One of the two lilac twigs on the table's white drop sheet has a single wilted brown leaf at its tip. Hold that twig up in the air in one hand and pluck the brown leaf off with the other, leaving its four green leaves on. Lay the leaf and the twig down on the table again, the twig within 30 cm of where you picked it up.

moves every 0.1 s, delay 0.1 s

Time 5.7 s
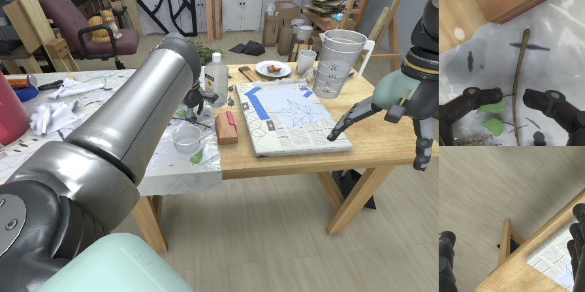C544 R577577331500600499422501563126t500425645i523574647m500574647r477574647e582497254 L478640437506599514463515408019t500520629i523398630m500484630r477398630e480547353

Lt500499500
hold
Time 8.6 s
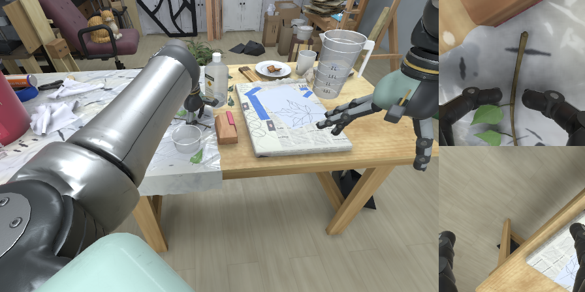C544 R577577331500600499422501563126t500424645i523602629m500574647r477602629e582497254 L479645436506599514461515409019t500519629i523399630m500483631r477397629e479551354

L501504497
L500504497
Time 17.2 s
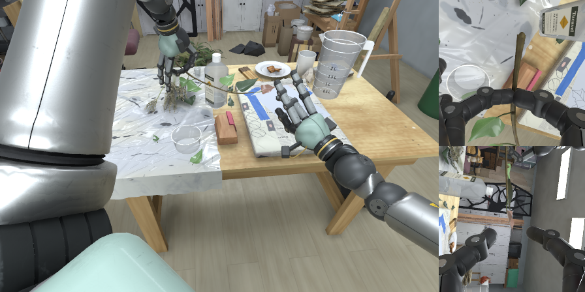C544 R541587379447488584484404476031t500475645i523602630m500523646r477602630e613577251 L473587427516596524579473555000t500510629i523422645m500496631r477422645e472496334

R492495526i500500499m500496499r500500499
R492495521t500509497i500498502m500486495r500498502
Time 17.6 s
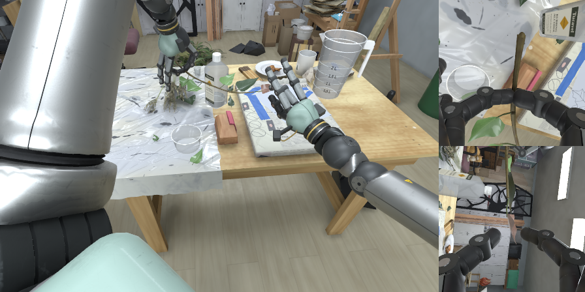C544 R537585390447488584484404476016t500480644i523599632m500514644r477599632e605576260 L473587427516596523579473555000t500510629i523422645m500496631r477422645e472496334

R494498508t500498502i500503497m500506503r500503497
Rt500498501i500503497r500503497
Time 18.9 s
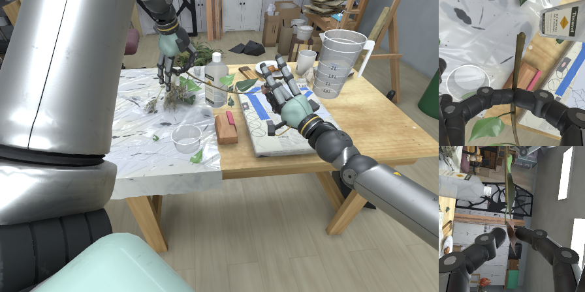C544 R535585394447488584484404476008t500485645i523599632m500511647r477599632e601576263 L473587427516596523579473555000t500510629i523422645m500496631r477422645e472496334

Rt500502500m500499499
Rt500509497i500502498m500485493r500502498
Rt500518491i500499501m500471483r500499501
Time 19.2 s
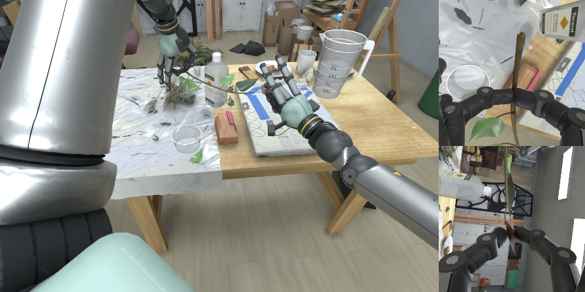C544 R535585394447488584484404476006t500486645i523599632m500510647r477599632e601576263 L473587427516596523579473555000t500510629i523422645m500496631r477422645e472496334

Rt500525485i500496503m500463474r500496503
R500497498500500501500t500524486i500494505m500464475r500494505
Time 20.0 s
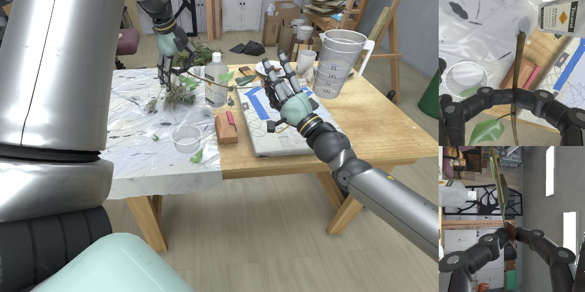C544 R534579392446476581498405470001t500489643i523589640m500508646r477589640e598581263 L473587427522595520579471554000t500510629i523422645m500496631r477422645e467497335

R497485495506496511500 L500499499499501496500e491509508
R496485496505497511500t500521489i500499500m500462473r500499500 L499499498498501496500
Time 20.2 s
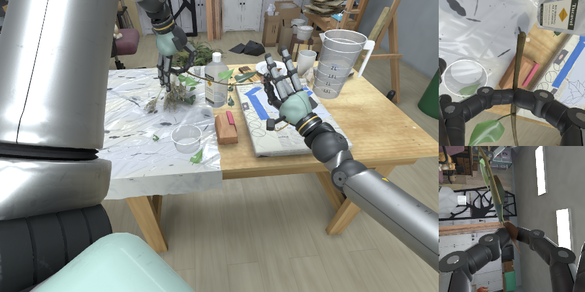C544 R533576392446468578506406466001t500490643i523589640m500509647r477589640e596584263 L473586427525595519578469554000t500510629i523422645m500496631r477421645e464497336

R495485496505497511500i500494503r500494503 L498500499498501496500
R494484496506497511500 L499500499499501496500
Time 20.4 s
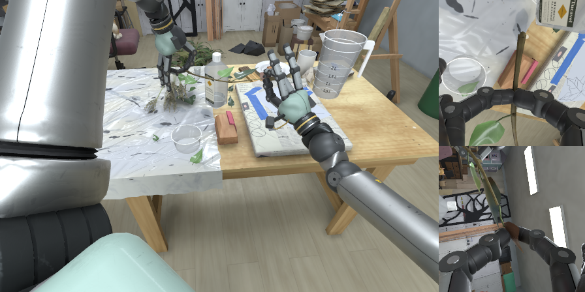C544 R532573391447462576514408463001t500490642i523588640m500509647r477588640e593586264 L473586427528595517578467554000t500510629i523422645m500496631r477423645e462499337

R495485496506497510500i500493504r500493504e478508508 L499500498499501496500
R495486496505497510500t500520490i500494503r500494503 L500499498499501496500
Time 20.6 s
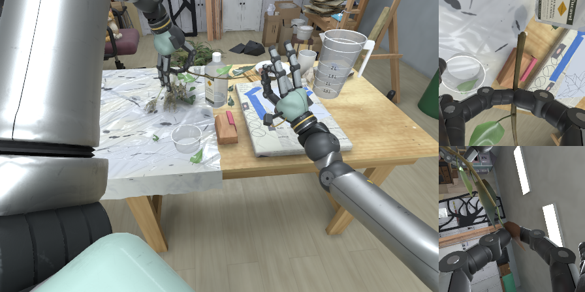C544 R531569391448455573521411460001t500491642i523584642m500510648r477584642e589589265 L473586427531594515577466553000t500510629i523422645m500496631r477423645e460500338

R497491497503498507500 L499500499499501498500
Rt500518491m500459470 L499500499
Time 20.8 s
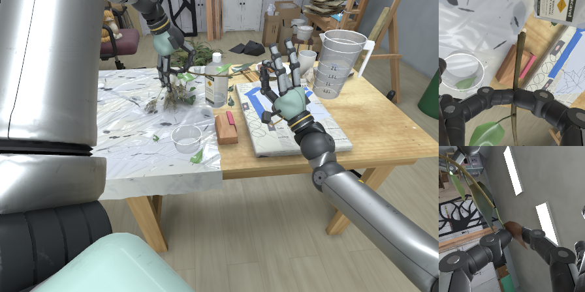C544 R529567391450449570528414457001t500491642i523581644m500511648r477581644e586590266 L473587427534593514577464553000t500510629i523422645m500496631r477423645e457501339

R501497497501500502500
hold
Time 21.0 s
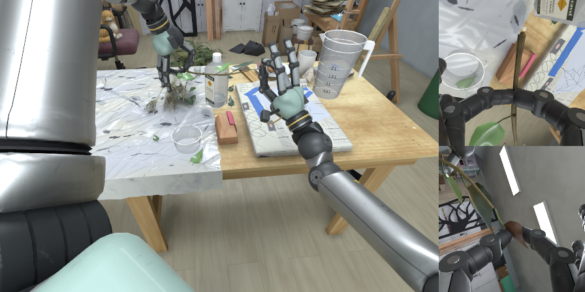C544 R529566391450448569530415457002t500491642i523579645m500511648r477579645e585590266 L473587427535593513577464553000t500510629i523422645m500496630r477423645e457502339

R500496497501500502500 Lm500522484
R497493498503499505500 L499500499500500499500
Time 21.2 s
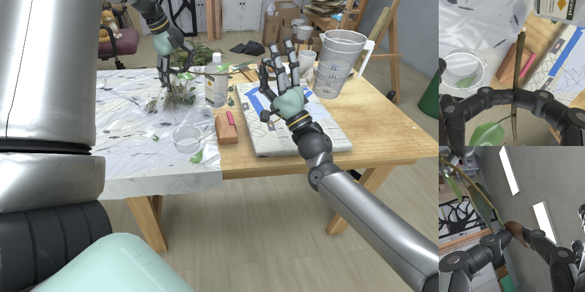C544 R529566390450447569530415457002t500491642i523578645m500511648r477578645e585590266 L473586427535593513577464553000t500510629i523422645m500496630r477423645e456502339

R494489498504497509500 L499500499499500497500e495511507
R492487498505496510500t500517492i500499500m500458468r500499500 L499501499499500497500e495512508
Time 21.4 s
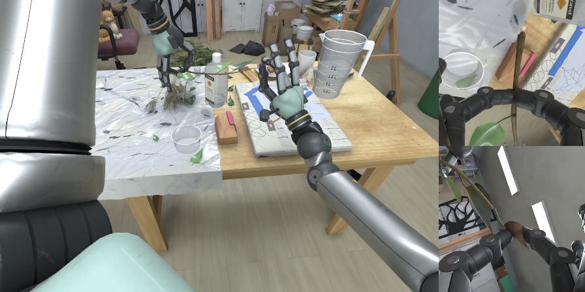C544 R529565391451445568532416456002t500491642i523578645m500511649r477578645e583591267 L473586427535593512577464553000t500510629i523422645m500496630r477423645e455502340

R492490498505497509500t500513495m500466475 L500500499499501497500e493512507
R496494497503499506500t500508498i500497501m500473482r500497501 L500499498
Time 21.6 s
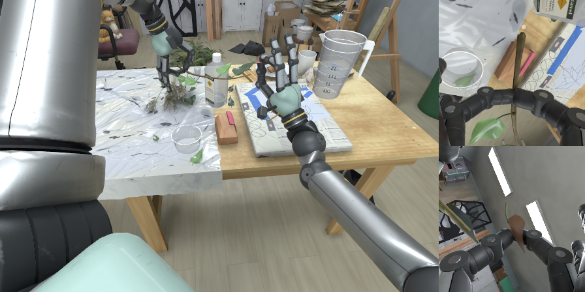C544 R527562390453440565539420454000t500493641i523578645m500505646r477578645e578592268 L473587427537592511576463553000t500509629i523422645m500496631r477423645e455504341

R499496497t500502501m500481489
R501498497500500501500t500503500i500499501r500499501
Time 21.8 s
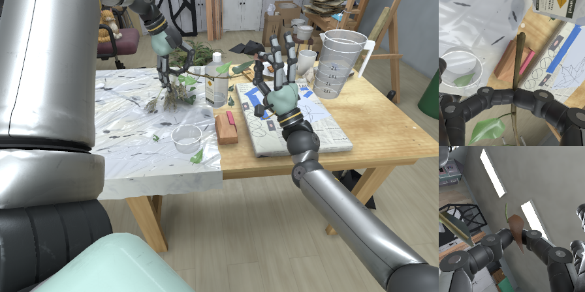C544 R526561390456436563543423452000t500492642i523577645m500506646r477577645e574593269 L473587427539591511576462553000t500510629i523422645m500496631r477423645e454505341

Rt500505499
R501499498t500506498i500501500m500485491r500501500 L501499498500501500500t500485488m500520486
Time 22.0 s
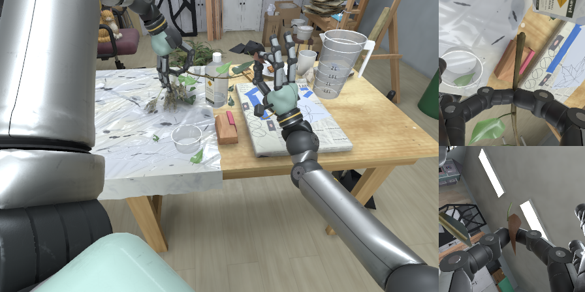C544 R526561390456436563544424452000t500489644i523576646m500505646r477576646e574593269 L473587427539591511576462553000t500510629i523422645m500496631r477423645e454505341

R509499493497500498500t500504498m500488493 L500501499501504500500t500488490i500501500m500515490
R517500486493501495500t500503499i500501499m500491495r500501499 L500503499502509501500t500490492m500512493
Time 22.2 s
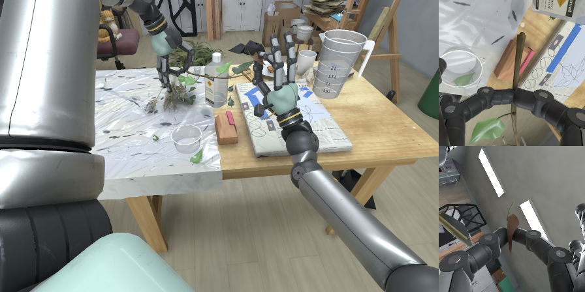C544 R526561390456436563544424453000t500489644i523576646m500505646r477576646e574593269 L473587427539591510576462552000t500510629i523422645m500496631r477423645e454505342

R518506483489501493500t500503499m500492495 L502504498503513502500t500492493m500509495
R513513485487501491500t500502499i500503499m500493496r500503499 L502505498504516503500t500493494m500507496
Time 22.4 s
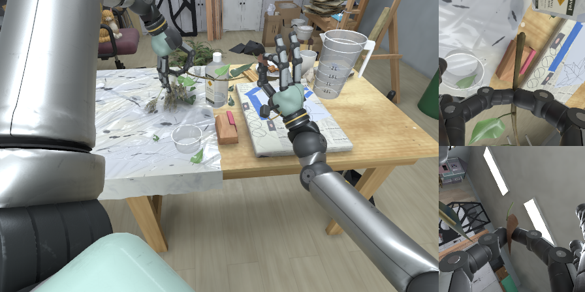C544 R530561388455441566541420456000t500488644i523577646m500506646r477577646e584593265 L473588427539592509579461547000t500510629i523423645m500496631r477423645e454507342

R504521491486502490500t500503499i500504498r500504498e534484486 L501507498505517503500i500499500m500506497
R495526496485502490500t500502499i500504498m500495498r500504498 L500508499505517503500t500494495m500505498
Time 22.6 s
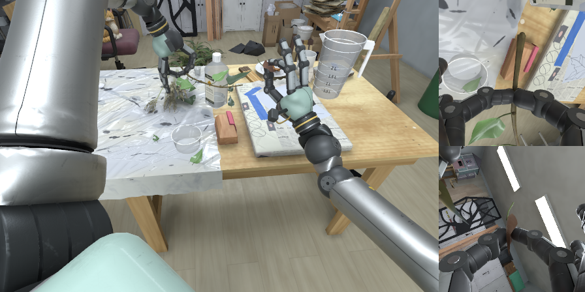C544 R533564385452451572535413464001t500488644i523578645m500506646r477578645e594591261 L473589427538592507585462536000t500510629i523423645m500496631r477423645e453509344

R492528499485502490500i500506497m500497499r500506497 L500507499504517503500m500504498
R493528499485502490500i500507496r500507496 L501507499504518503500t500495496m500504499
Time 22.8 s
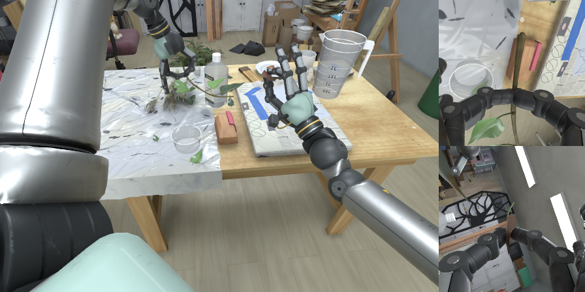C544 R532571385450463578528408474001t500488645i523580644m500506645r477580644e599587259 L473591427537593506590463523000t500510629i523422645m500496631r477423645e454511345

R493527498485502490500i500507496r500507496 L501507499504518503500
R493527498485501490500i500505497m500496498r500505497e508481502 L502507498504517503500
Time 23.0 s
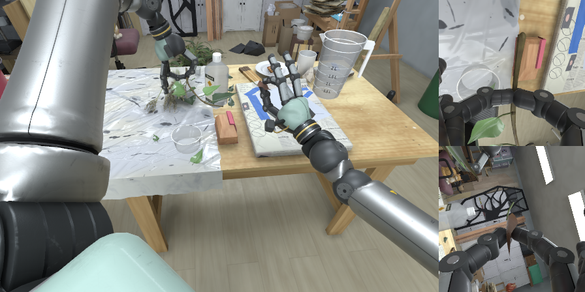C544 R530578385449476582521403484001t500488644i523584642m500507646r477584642e603585258 L473593428535594504593465509000t500510629i523422645m500496631r477423645e455514347

R493528498485501490500 L502507498505517503500i500499500r500499500
R493528499484502490500 L502507498505518503500t500496496i500498499r500498499
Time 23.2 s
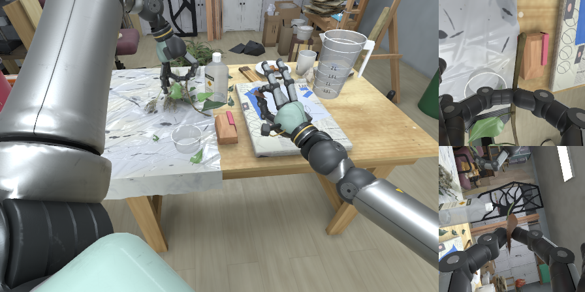C544 R529584385448489585513401495001t500488644i523588640m500507646r477588640e604581258 L473595428533594502594467496000t500510629i523422645m500496631r477423645e455517348

R492528499484502490500 L501506498504518503500m500503499r500498499
R492527499485502490500i500502499r500502499 L500507498504518504500i500498499r500498499
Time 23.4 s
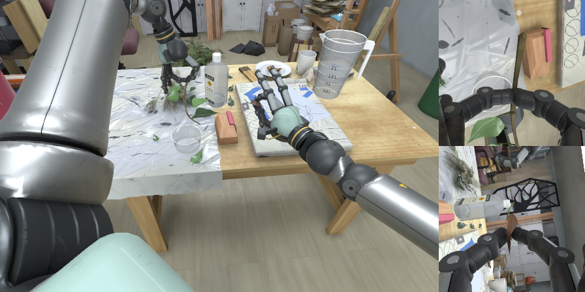C544 R527591385449502586506400506001t500488644i523589639m500507646r477589639e605578259 L474596428531595502593469482000t500510629i523421645m500496631r477422645e456519349

R491528499485502490500 L501507498505518504500e504509504
R492527499485502490500i500501500m500495498r500501500 L502506498505517503500r500498499e504506503
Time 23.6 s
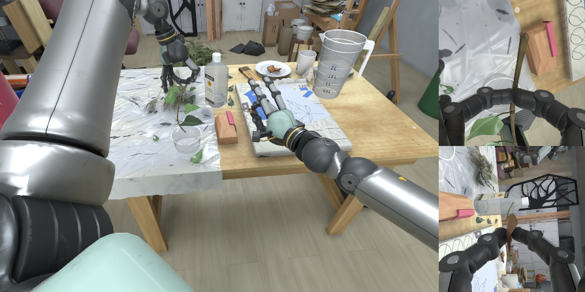C544 R526598385451516586498402517001t500488644i523589639m500507646r477589639e604575260 L474598428529596500591473468000t500510629i523420644m500496631r477421644e456522350

R492527498484502490500t500503499i500498501m500494498r500498501 L502506497504517503500i500499499e504509503
R492528499484502490500i500497502r500497502 L501507497504518503500e505509503
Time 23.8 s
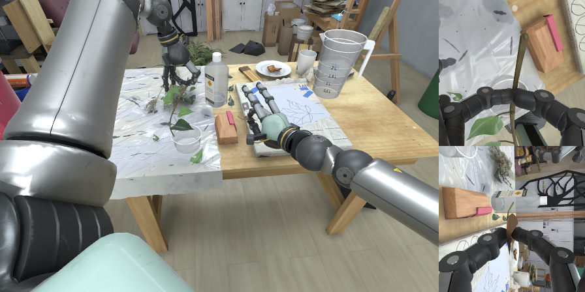C544 R524604385454529584491404528001t500488644i523591638m500507646r477591638e602572263 L474600428527596500586476456000t500510629i523419644m500496631r477420644e458523351

R492529500484502490500t500504499m500493497 L501507498504518503500e507507501
R492528500485502490500i500496502r500496502 L501507498504517503500
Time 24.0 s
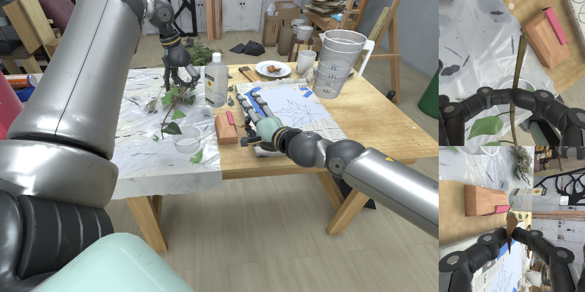C544 R522611385458542580485409539001t500488644i523589640m500507646r477589640e599569266 L474602428524597500580480444000t500510629i523419644m500496631r477419643e459524351

R492529500485502490500e468487520 L502507498505517504500
R491531502486502491500i500496502r500496502 L502507498505518504500
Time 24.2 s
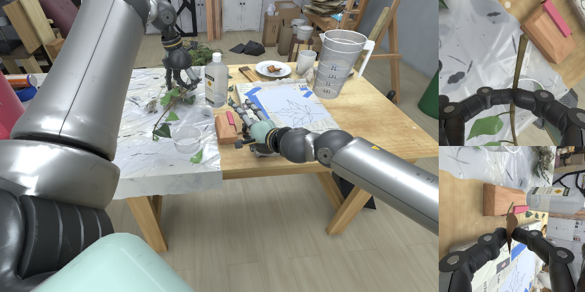C544 R521618385462554576479416549001t500488644i523587640m500506646r477587640e593566270 L474604428522598499572483433000t500510629i523419643m500496631r477419643e461525351

R492533506490501494500 L502507497504518503500e508505501
R492535510495501497500t500504498i500498501r500498501 L500507498504517503500e508503500
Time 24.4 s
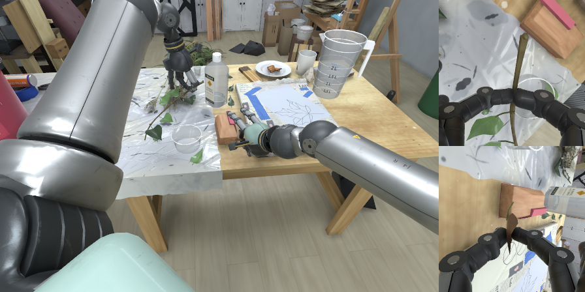C544 R519625385468564570474423558001t500488645i523585642m500506646r477585642e586564274 L475605429519598501563488423000t500510629i523419643m500496631r477419643e464526352

R495527509498500498500t500504499m500494498 L501506497504517503500
R497520505500500499500m500493497 L502506497504517504500
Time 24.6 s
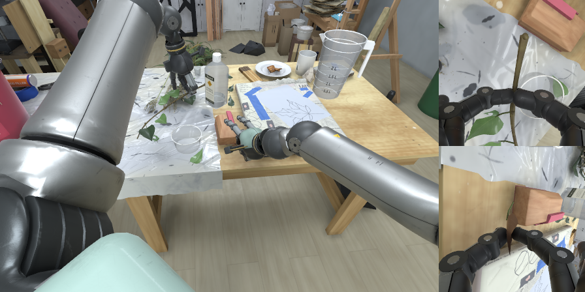C544 R517633388470568567473426562001t500488644i523584642m500506646r477584642e579567276 L475607429517598501552492415000t500510629i523419643m500496631r477419643e466526351

R499514502m500494498 L502506498505517504500
R500512499t500502499i500503499m500496498r500503499 L502507497505518503500
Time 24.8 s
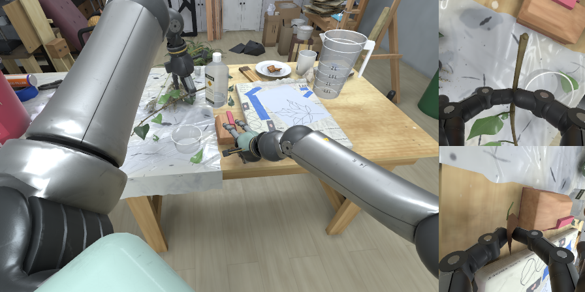C544 R517638389470568567472427562001t500488645i523583642m500507646r477583642e575569277 L475609429515599502541496409000t500510629i523419643m500496631r477419643e469527351

R500506499i500505497r500505497 L501507497504518503500
Ri500505497r500505497 L501507498504518503500
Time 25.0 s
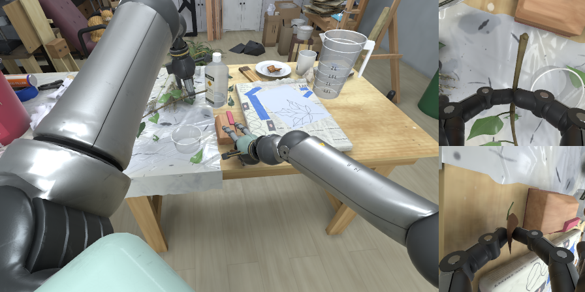C544 R516641390470568567472427562001t500488645i523584642m500507646r477584642e574571277 L475611429513599504528500404000t500510629i523419643m500496631r477419643e473528351

Ri500504497r500504497 L501507498504517503500e510504499
L501507498505517504500e513502498
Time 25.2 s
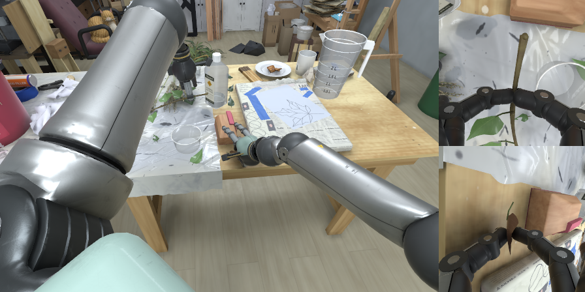C544 R516641390470568567472427562001t500488645i523587640m500507646r477587640e573572277 L475612429511599505515503401000t500510629i523419643m500496631r477419643e476529351

L501506497505517504500e513505499
L501506497504518504500
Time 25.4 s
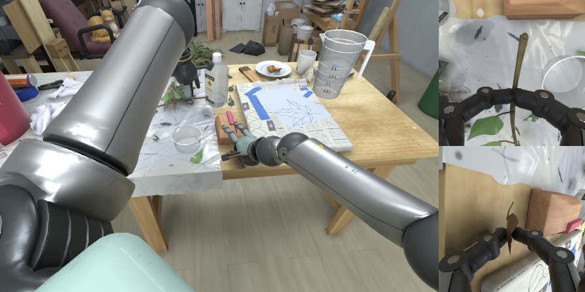C544 R516641390470568567472427562001t500488645i523589639m500507646r477589639e573572277 L476614429510599507502507400000t500510629i523419643m500496631r477419643e479529350

L501507498504518503500
L501509499505517503500
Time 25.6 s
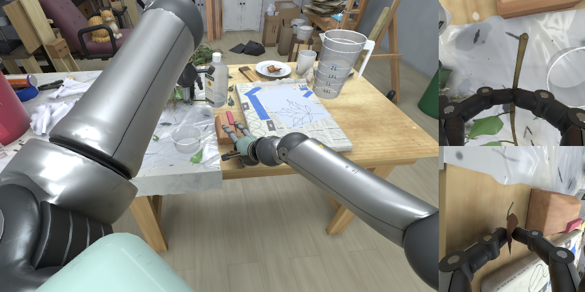C544 R516641390470568567472427562001t500488645i523589639m500507646r477589639e573572277 L476616429508599509488510401000t500510629i523419643m500496631r477419643e483530349

R500499498 L502517502505516504500
L504527505504515504500
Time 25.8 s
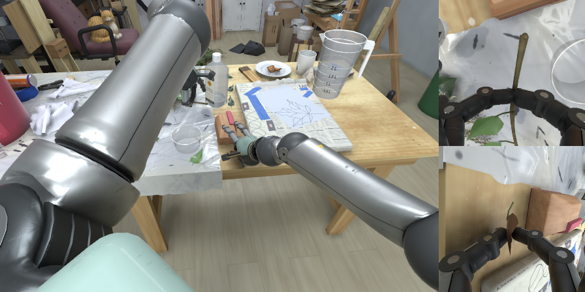C544 R516641390470568567472427562001t500488645i523590639m500507646r477590639e573572277 L476618429507599512475513404000t500510629i523419643m500496631r477419643e486532349

L506536510503509504500
L506540512502503503500
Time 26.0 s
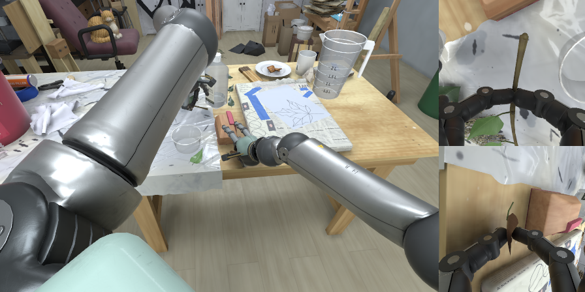C544 R516641390470568567472427562001t500488645i523590639m500507646r477590639e573572277 L477624431506599514464515408000t500510629i523419643m500496631r477419643e488536350

L504534509502501502500
L503525505
